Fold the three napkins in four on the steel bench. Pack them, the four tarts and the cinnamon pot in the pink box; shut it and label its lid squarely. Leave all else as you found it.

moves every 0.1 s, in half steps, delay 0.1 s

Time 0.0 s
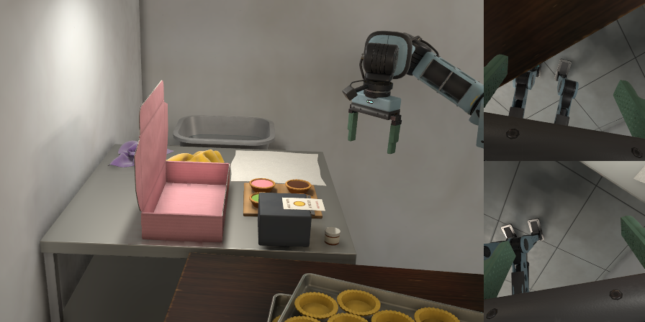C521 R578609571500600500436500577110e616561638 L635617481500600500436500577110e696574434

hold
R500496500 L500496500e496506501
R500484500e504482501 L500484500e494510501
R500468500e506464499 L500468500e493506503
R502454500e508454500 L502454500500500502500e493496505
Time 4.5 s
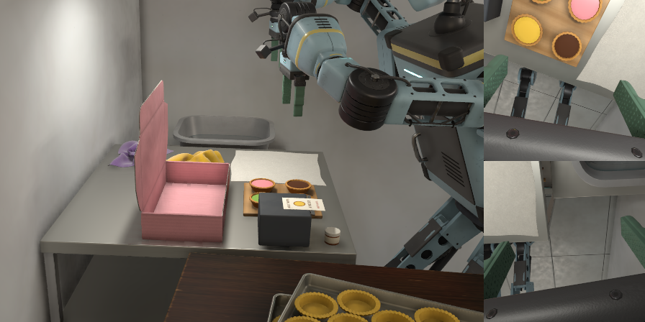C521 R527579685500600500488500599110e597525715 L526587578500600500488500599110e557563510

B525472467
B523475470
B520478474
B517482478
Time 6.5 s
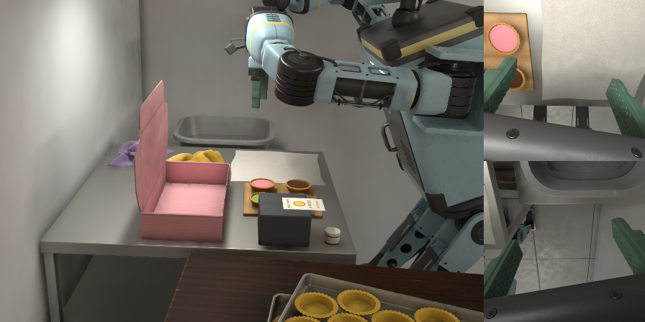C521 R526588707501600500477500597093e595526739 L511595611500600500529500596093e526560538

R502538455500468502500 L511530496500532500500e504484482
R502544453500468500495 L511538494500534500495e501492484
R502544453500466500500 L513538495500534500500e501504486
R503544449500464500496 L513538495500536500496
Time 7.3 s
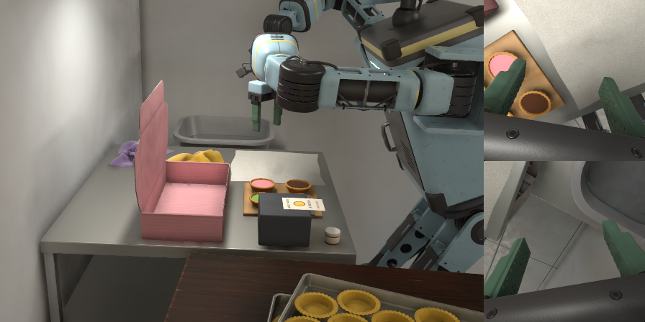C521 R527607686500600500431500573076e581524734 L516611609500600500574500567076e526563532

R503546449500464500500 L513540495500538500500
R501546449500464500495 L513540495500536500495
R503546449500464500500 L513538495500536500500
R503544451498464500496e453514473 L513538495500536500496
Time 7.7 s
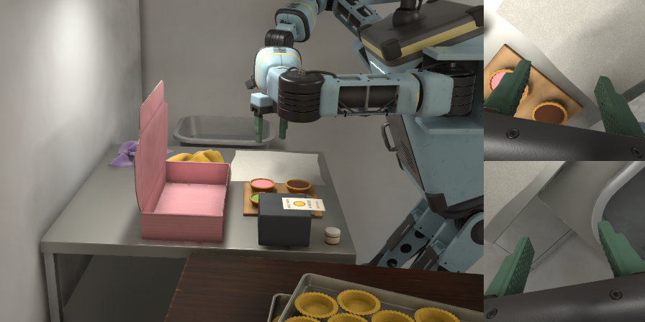C521 R527616676500600500416500554067e573525729 L519619608500600500588500547067e527567531

R502542453498466500500e455530482 L513536495500534500500
R502540455500470500496e456536484 L511534496500532500496e501510494
R503536460500472502500e460536485 L511530496500530500500
R502534462500472502496e464536486 L511528496500528500496
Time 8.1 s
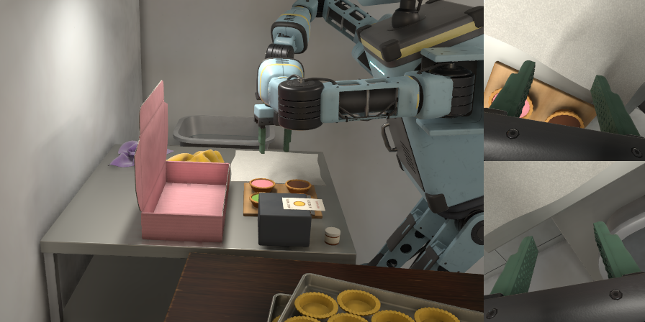C521 R528626665500600500404500529059e560531723 L522627607500600500598500520059e527571529

R503532466500474500500e468538489 L509528496500526500500
R501528469500478500495e471542492 L509526496500522500495
R500524473500482500500e477538495 L507520497500520500500
R503522478500484500496e480538496 L506518499500518500496
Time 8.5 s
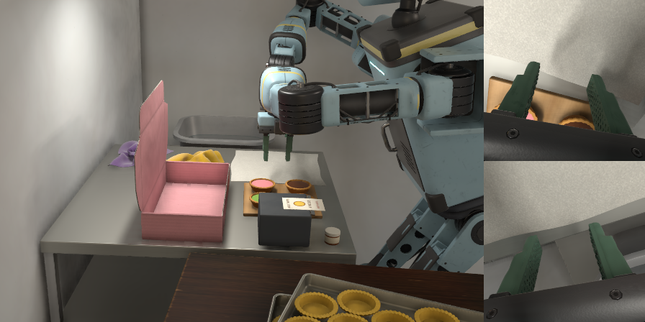C521 R528633658500600500401500512050e554540721 L524633606500600500600500503050e527574529

R501516484500488500500 L504514499500512500500
R501510488498492500500 L504510499500508500500
R500506492500494500500
R500502498500498500500 L500500500500502500500
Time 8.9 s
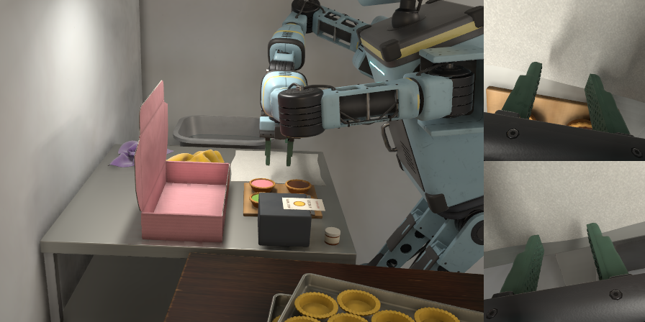C521 R529635656500600500400500505046e551543720 L525635606500600500600500496046e527575528

hold
R500500500 L500500500
R500502500
R500506500 L500506500
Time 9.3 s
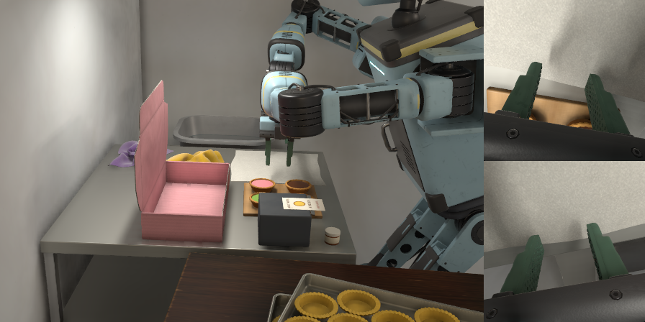C521 R529635655500600500400500505046e551543719 L525635606500600500600500495046e527575528

R500512500 L500512500
R500520500 L500518500
R500524500 L498522500
R500526500 L498524500
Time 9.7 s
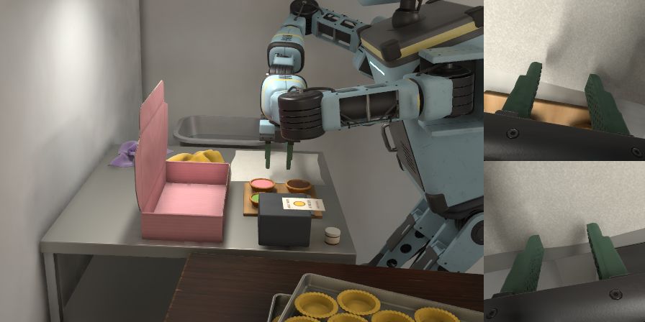C521 R529639655500600500400500505046e550545719 L525639606500600500600500495046e528577528

R500528500 L500526500
R500526500 L500524500
R500524500 L500522500
R498518500 L500516500
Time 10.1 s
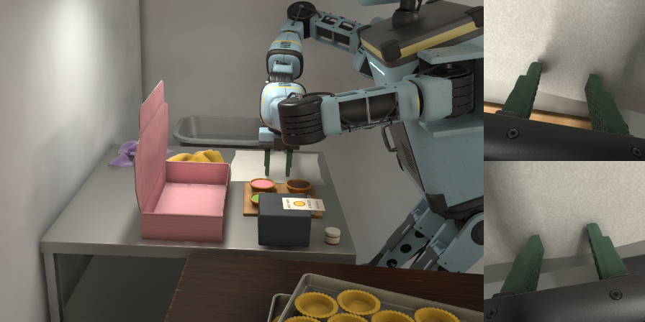C521 R529645655500600500400500505046e548548717 L525644606500600500600500495046e528580529

R498512500 L500512500
R500510500
hold
hold
R500508500500500502500 L498502500
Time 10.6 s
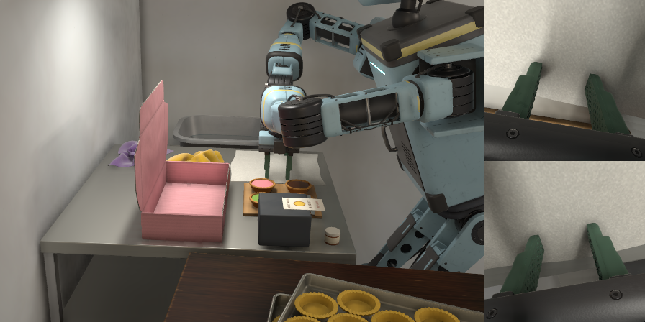C521 R528645655501600500400501505046e548548717 L525645606500600500600500495046e528581529

R500506500 L498504500
hold
R500504502500500500493 L500504500500500500493
hold
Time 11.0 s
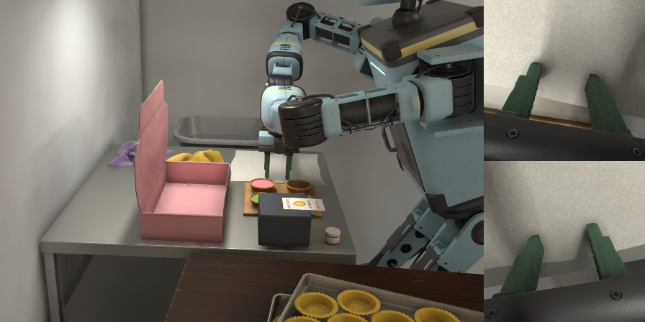C521 R529645655501600500400501505046e548548717 L525645606500600500600500495045e528581529

hold
R500504500
R500504500500500502495 L498504500500500500495
hold
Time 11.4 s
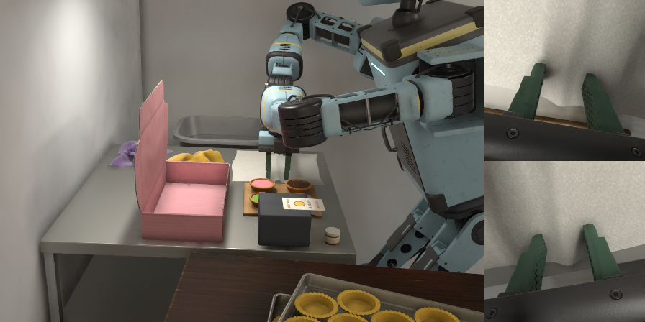C521 R529645655500600500400500505035e548548717 L525645606500600500600500495034e528581529

hold
R500504502500500500495 L500504500500500500495
hold
hold
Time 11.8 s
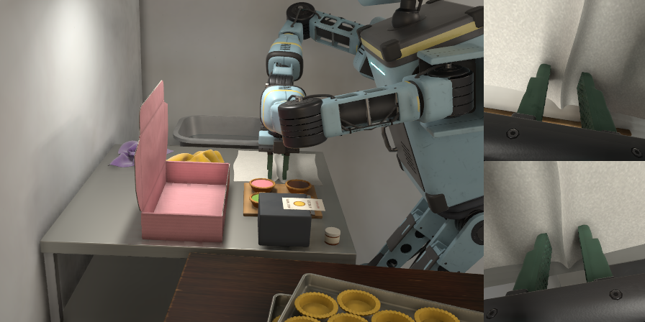C521 R529645655500600500400500505030e548548717 L525645606500600500600500495029e528581529

hold
R500504502500500500495 L500504500500500500495
hold
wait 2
R500504500500500502494 L498504500500500500494
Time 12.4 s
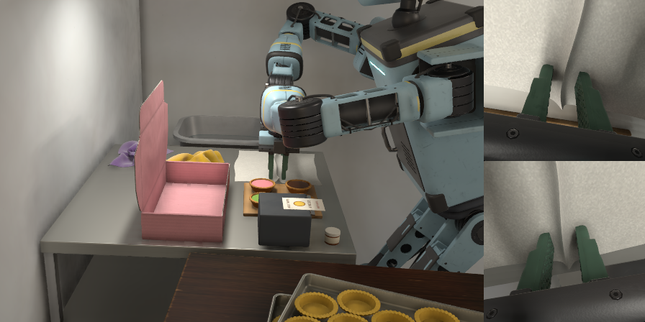C521 R529645655500600500400500505025e548548717 L525645606500600500600500495024e528581529

hold
hold
hold
R500504502500502500496 L500504500500500500496
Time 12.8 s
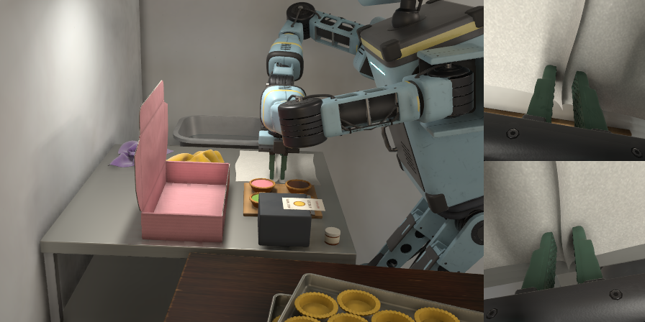C521 R529645655500600500400500504019e548548717 L525645606500600500600500495018e528581529

hold
R498504502500500500500
R498504502500500500495 L500504500500500500495
hold
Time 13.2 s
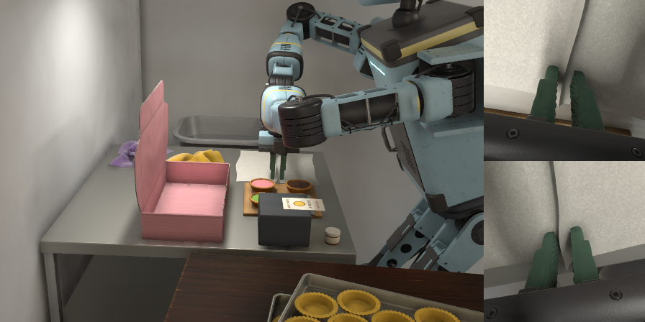C521 R528645655500600500400500505010e548548717 L525645606500600500600500495010e528581529

R500504500500500500497 L498504500500500500497
hold
R500504500500500500495 L500504500500500500495
hold
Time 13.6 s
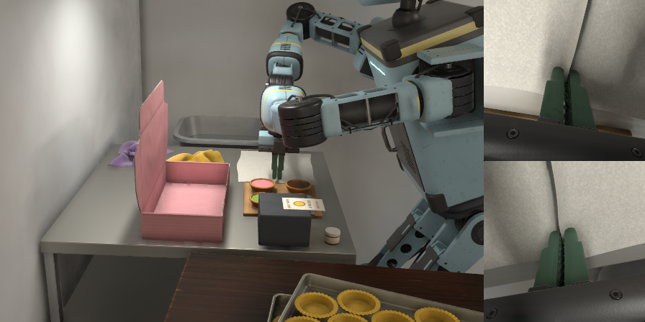C521 R528645655500600500400500505002e548548717 L524645606500600500600500495002e528581529

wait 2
R502494500 L500494500
R502484500 L502484498
R502472500e512488513 L504472499
R504464501e512488513 L504464501
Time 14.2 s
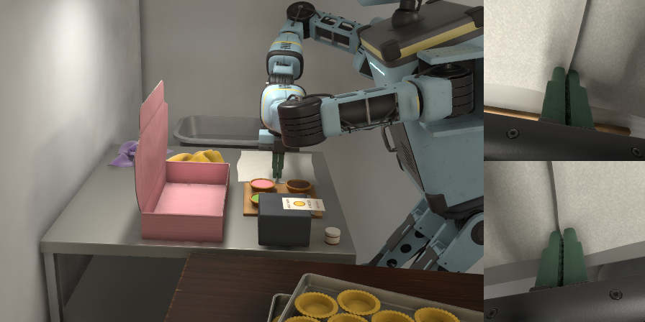C521 R529643655500600500400500505002e549546718 L525643606500600500600500495002e528580528

R506462501 L504462501
R506464499 L506464499
R506464499 L506464499
R508466500 L508464500
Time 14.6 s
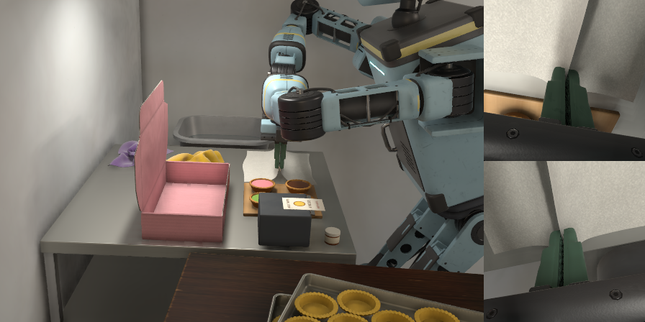C521 R530635655500600500400500505002e552542720 L526635606500600500600500495002e528576528

R508464500 L510464500e498474502
R510462500 L511462498
R512462501 L513462499
R512462501 L515462499
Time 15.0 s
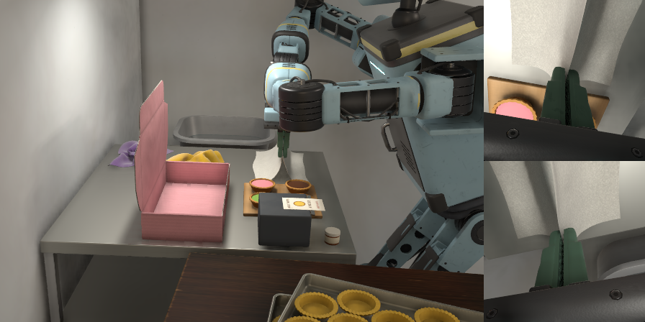C521 R531628655500600500400500505002e554539721 L528628606499600500600501495002e527571528

R512460501 L515460499
R513462499 L516462500
R512466501 L515466499
R510468500 L513468499
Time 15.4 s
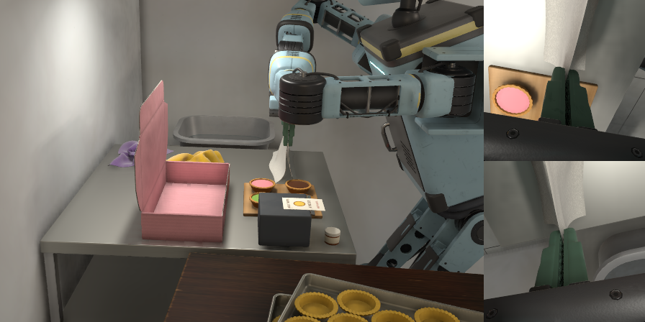C521 R534619655500600500400500505002e558534723 L531619606500600500600500495002e527567528

R510472500e512494509 L513474499
R510478500 L513478499
R508484500 L508482500
R504486501 L506486499
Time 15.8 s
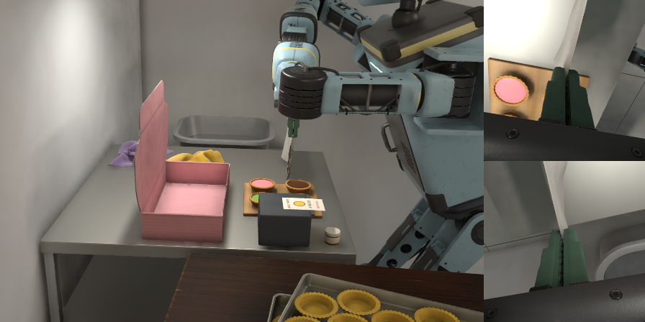C521 R536613655500600500400500505002e561533724 L534613606500600500600500495002e527564528

hold
hold
L500500500
hold
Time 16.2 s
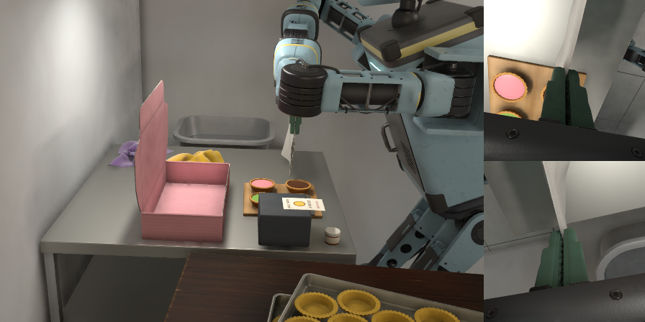C521 R537611655500600500400500505002e561532724 L535611605500600500600500495002e527563528

hold
hold
hold
hold
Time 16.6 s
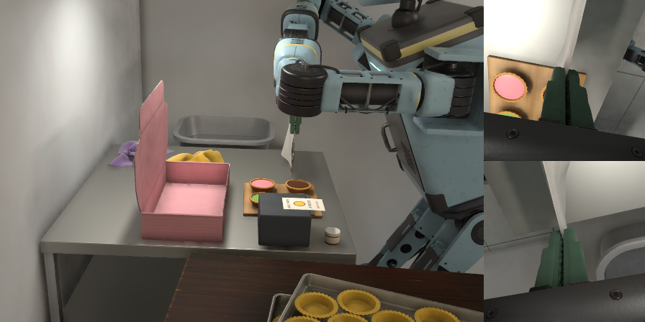C521 R537611655500600500400500505002e561532724 L535611605500600500600500495002e527563528

hold
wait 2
R496504501500500498500 L496504499498500498500
R492508500501500496500 L492508500499500496500
R487512501499500494500 L488514499499500494500
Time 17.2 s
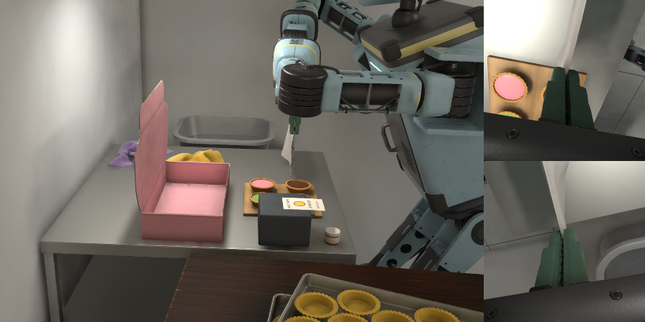C521 R536612655501600500400501505002e561532724 L534612605501600500600499495002e527564528

R485516501499500494500 L486516499499500494500
R484518500499500494500 L484518500500500492500
R483520502500500492500 L482520500500500492500
R481520502500500492500 L482520500500500492500
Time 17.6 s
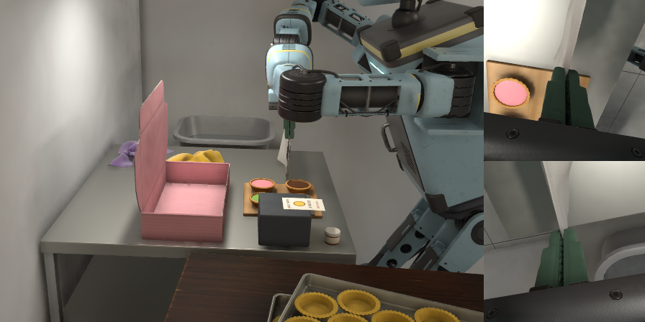C521 R533615655506600499400506505002e559534723 L531615606507600500600493495002e527566528

R481520502500500492500 L482520500500500492500
R481520502500500492500 L480520500500500492500
R481522502500500492500 L480522500499500494500e500506502
R477522501500500492500 L478522499500500492500
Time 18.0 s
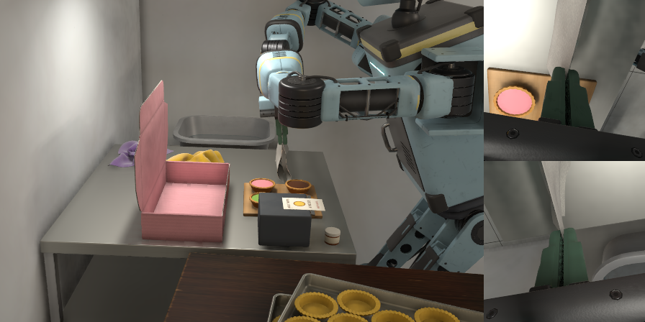C521 R529620656513599499401513505002e555537721 L527620606513599500599487495002e527570529

R475524501500500490500 L475522501500500492500
R475526501500500490500 L475526501498500489500
R475526503500500490500 L473528500498500489500
R473526502500500490500 L471528500500500490500
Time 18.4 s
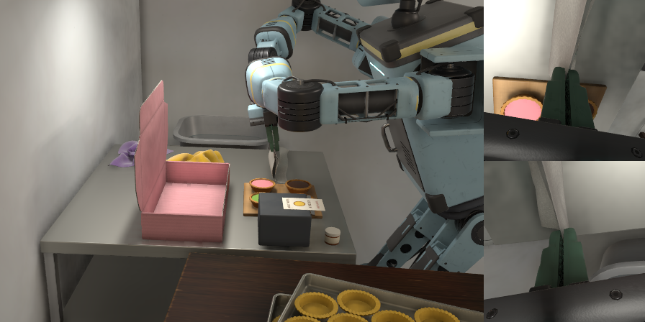C521 R524625656520598499402520505002e551541718 L521625606520598499598480495002e527572530

R473528502500500490500 L471528500500500490500
R473528502500500490500 L471526500500500490500
R471528502500500490500 L473526500498500489500
R473526502500500490500e480534481 L473526500498500489500
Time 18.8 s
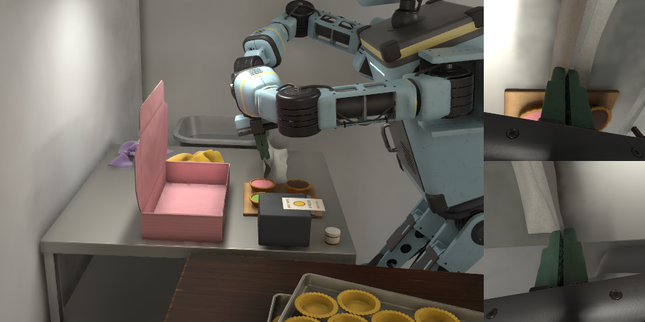C521 R517632656529596498404529505002e545547712 L515632606529596499596471495002e527577535

R473526502500500490500e482548488 L473526500500500490500
R473526502500500490500e485562493 L473526500500500490500
R477526503500500490500e489574495 L475526501498500491500
R479520502500500492500e493572496 L477520501500500492500
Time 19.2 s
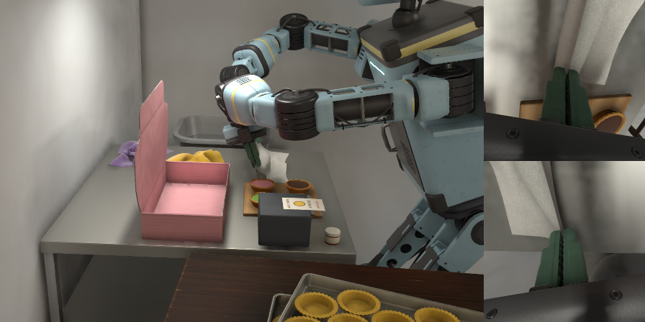C521 R512637656535593498407535504002e542556711 L509637607536593498593464495002e527580539

R487516503e498556500 L482520500499500494500
R493508503500500498500 L488512499
L494500499500500500500
L500500498
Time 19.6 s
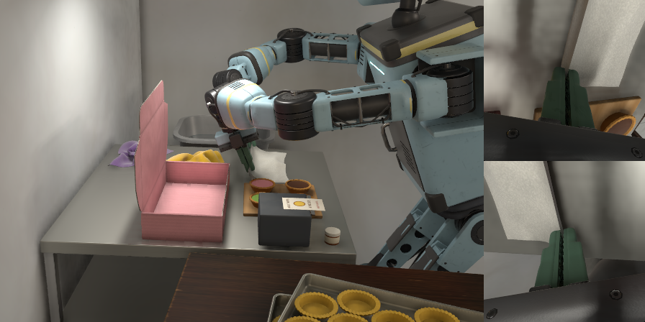C521 R509639657538592498408538504002e541567710 L506640607539592498592461495002e527581544

hold
R502500502500500500511 L500500498500500500511
hold
R500500500
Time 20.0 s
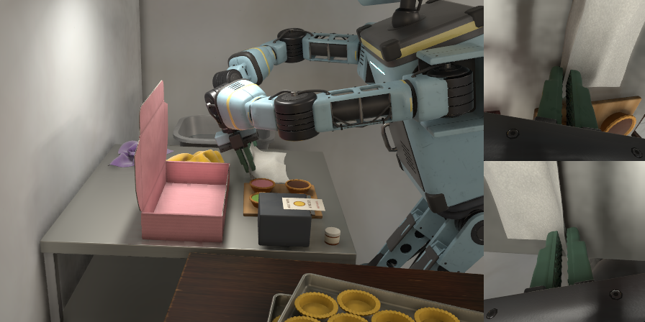C521 R509639657538592498408539504013e541567710 L506640607539592498592461495012e527581543

hold
R500500498500500500513 L500500502500500500513
hold
L500500500
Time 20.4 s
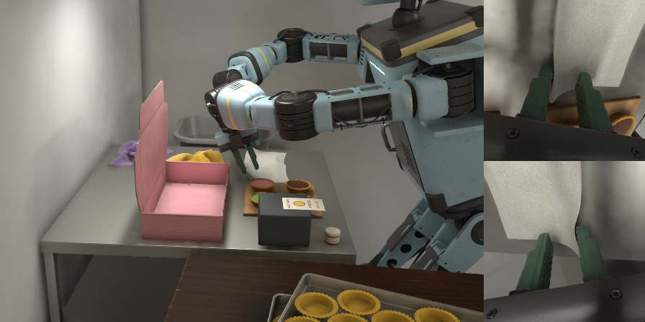C521 R509639657538592498408538504026e541567710 L506640607539592498592461495026e527581543

hold
hold
R496496501 L496494501
R493490503500500500503 L492490500500500500503
R489482502500500502500 L487482501
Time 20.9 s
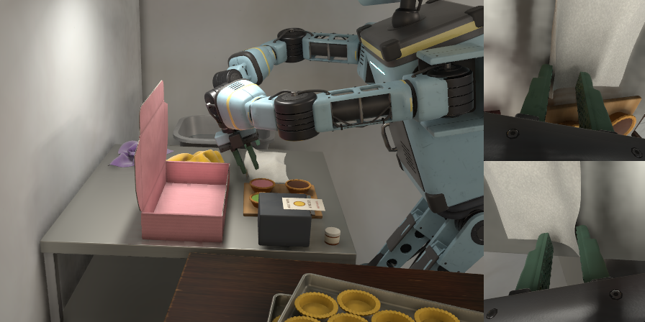C521 R509639657538592498408539504026e541567710 L506640607539592498592461495026e527581543

R485476501501500504500e500496500 L484476500498500500504
R483470502e500494500 L481470502
R485468505502500502503 L481472502
R487466505501500504500 L484472500
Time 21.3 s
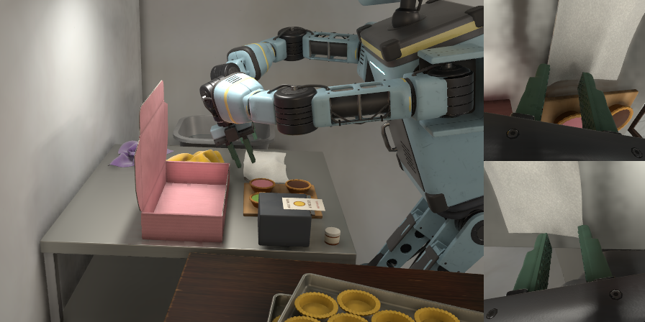C521 R506634657537593498407537505029e541566710 L503635607539592498592460496031e527578546

R491468504499500504500e503468503 L490474500
R497470505499500504500e503462503 L496480501500498500500
R500472508499500504500e508462508 L500482502500496502503
R502472511499500506500e513468515 L503484505500492502500
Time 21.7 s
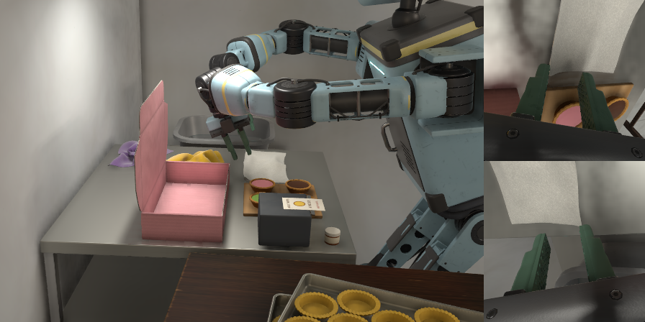C521 R504627659534594498406534505032e541559710 L500629607539592498592461496031e527575548

R503470513499500506503 L505484507500488502500
R507470516497500505500 L507486508497486503500
R506468518496500507500 L508482510495484505503
R507466522498502508500 L510482512495480505500
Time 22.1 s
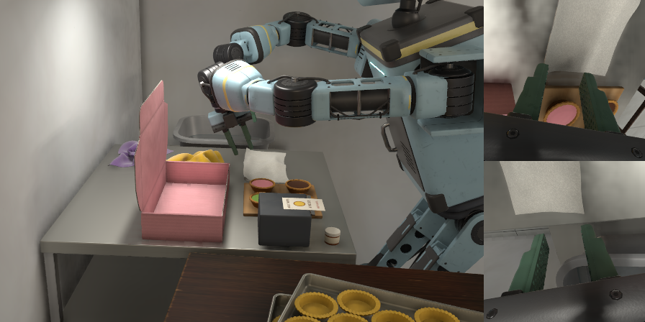C521 R505620662529596496404529504035e546553716 L501625609537593500593463505037e526573546

R507466524498502508500 L509484514495476505500
R509466524496500507500 L509486514495474505500e500486492
R509466526496500507503 L511486515495472505500
R510466529498500508500 L513484517495470505500
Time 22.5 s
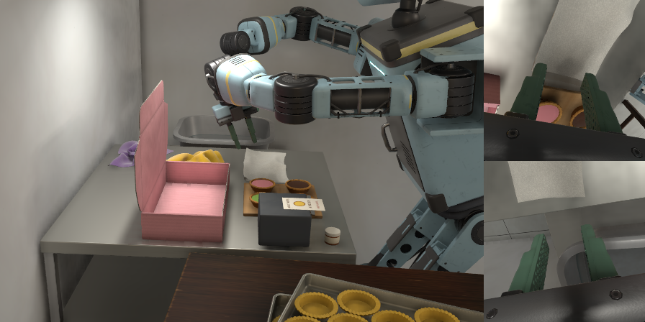C521 R507613667523597494403523504035e552549722 L503622612533594503591467524037e526571544

R510468529498500508500 L514484519494468507503
R512466529496500507500 L514486519494466507500
R512466529496500507500 L514486519494466507500
R512466531498502508500e534498530 L515486518492464507500
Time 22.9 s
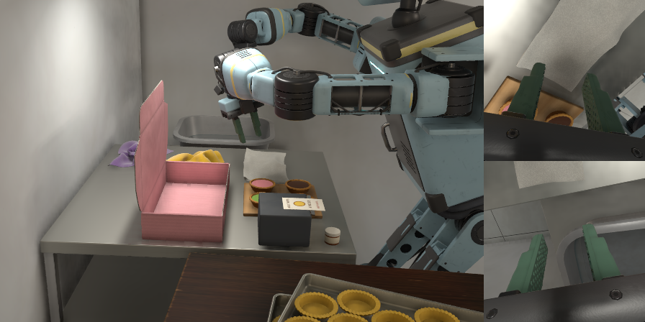C521 R509606672518598493402518504038e557547727 L506619615528596506586472544040e526569543

R512468531498502508500 L514486519492464508500
R512470529496500507503 L514488519492464508500
R512470529496500509500 L514488519494464507503e499480504
R512472527498500508500 L515490518494464507500
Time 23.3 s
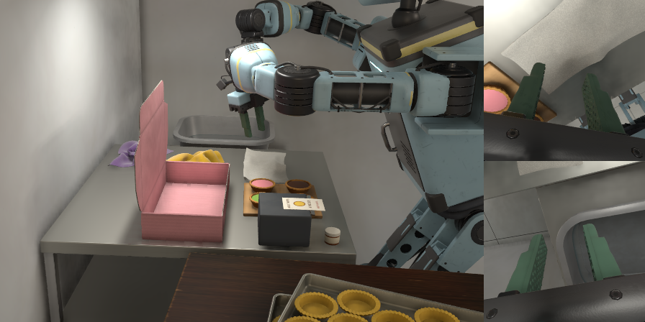C521 R511599679512599490401512504041e565546733 L509616619520598507572481567040e526567543

R512474527498500508500 L515488518492464508505
R511476525499500506500 L515490518492464508500
R511478525497500505500 L514490519494466507500
R509480523497500505503 L515490518494468507500
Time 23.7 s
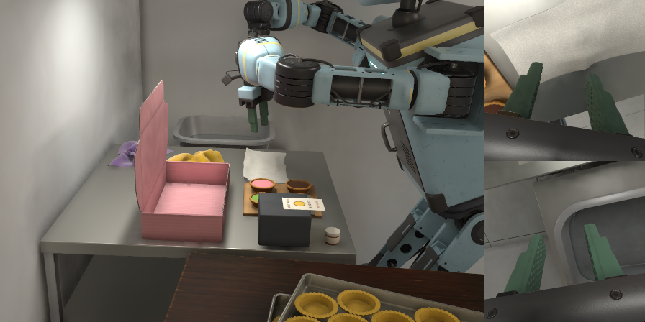C521 R514593685505599488400506504041e573546739 L513614624512599506549489586045e526562546

R510480521499502506500 L513492515494468507500
R508484518499502506500 L513492515494470507500
R507486516499500504500 L513492515495472505503
R505488513500500502500 L512494513495474505500
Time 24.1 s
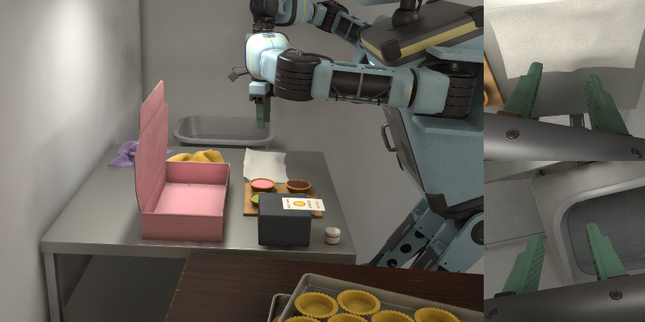C521 R516589690501599487400501505044e578547742 L516612627505600504528495596045e526559549

R504492509500500502500 L510496510495476505500e503482515
L510496510495480505500
L508494508497482503500
R500500500 L507498506497486503500
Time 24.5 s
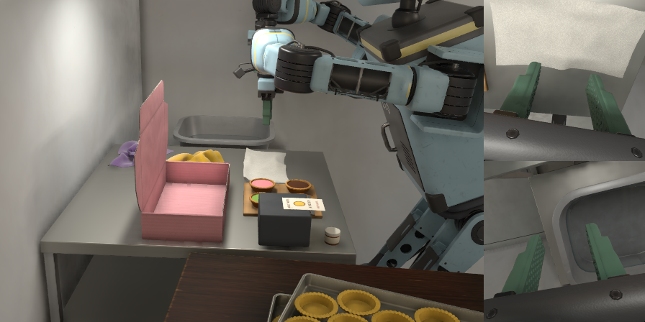C521 R517587691499599486400500505044e580547742 L518610630501600501512499599048e527556552

L505498505498488502503
hold
hold
L500500500
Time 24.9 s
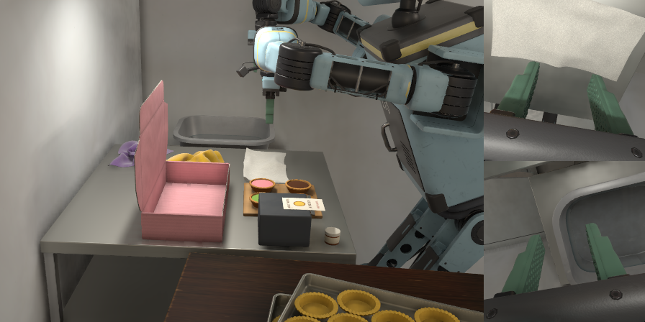C521 R517587691500599486400500505044e580547742 L519610631500600500505500600051e527556553

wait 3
L500514500
L498528500500500500497
L498538500
L498544500
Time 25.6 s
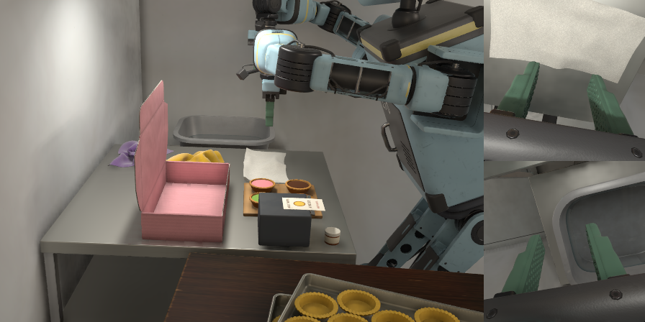C521 R517587691500599486400500505044e580547742 L519614630500600500505500600048e527559553

L496550499
L496554499
L496554501e500522502
L498554502
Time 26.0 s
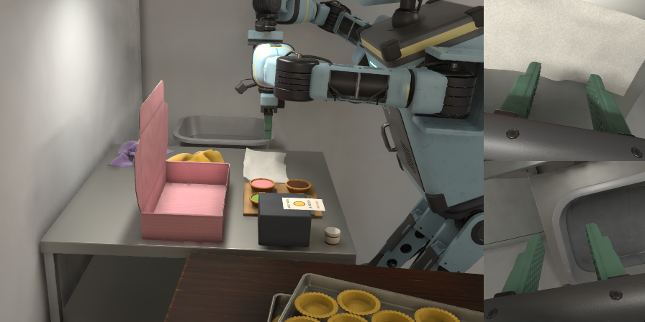C521 R517587691500599486400500505044e580547742 L518623630500600500505500600048e527564553

L498550502
L498546500500500502497
L498540500
L500534500
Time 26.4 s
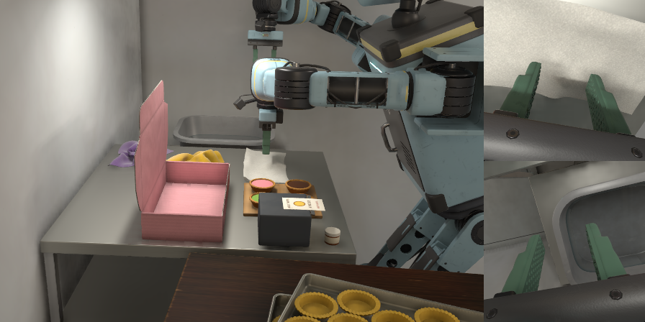C521 R517587691500599486400500505044e580547742 L518634631500600499505501600047e527569554

L500526500
L500522500
L500522500
L500520500
